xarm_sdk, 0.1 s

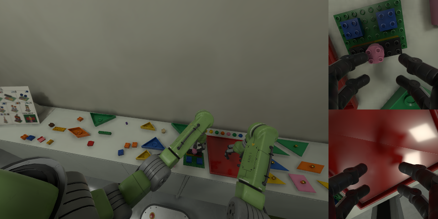R 439 -330 83, 0 1 -100, -53 -85 0, 44, tips 18 -30 146, 18 30 146, -18 29 146, -18 -29 146. L 483 -105 77, 0 0 -100, 23 97 0, 43, tips 19 29 146, 18 -30 147, -18 -28 146, -18 28 146. Base. Camera 114 12 721, 71 13 -70, 18 -98 0
right.set_servo_cartesian([438.8, -329.8, 83.0, -179.8, 0.4, -31.8])
right.set_gripper_position(296)
right.move_thumb(18.1, -29.9, 146.0)
right.move_index(18.4, 30.0, 146.5)
right.move_middle(-18.4, 29.1, 146.4)
right.move_ring(-18.4, -29.2, 146.2)
left.set_servo_cartesian([483.3, -105.5, 77.2, -179.9, -0.1, 166.7])
left.set_gripper_position(287)
left.move_thumb(18.6, 28.8, 146.5)
left.move_index(18.4, -29.7, 146.8)
left.move_middle(-18.4, -28.2, 146.1)
left.move_ring(-18.4, 28.3, 146.3)
base.move(0.0, 0.0, 0.0)

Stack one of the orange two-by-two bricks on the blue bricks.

right.set_servo_cartesian([438.9, -329.3, 83.1, -179.9, 0.3, -31.8])
right.set_gripper_position(294)
right.move_thumb(18.1, -29.7, 146.0)
right.move_index(18.4, 29.8, 146.5)
right.move_middle(-18.4, 28.6, 146.4)
right.move_ring(-18.4, -29.5, 146.3)
left.set_servo_cartesian([480.3, -57.4, 86.4, -179.9, -0.2, 157.2])
left.set_gripper_position(284)
left.move_thumb(18.9, 29.3, 146.9)
left.move_index(18.4, -29.6, 146.7)
left.move_middle(-18.4, -28.7, 146.2)
left.move_ring(-18.4, 28.5, 146.0)
base.move(0.0, -0.1, 0.0)
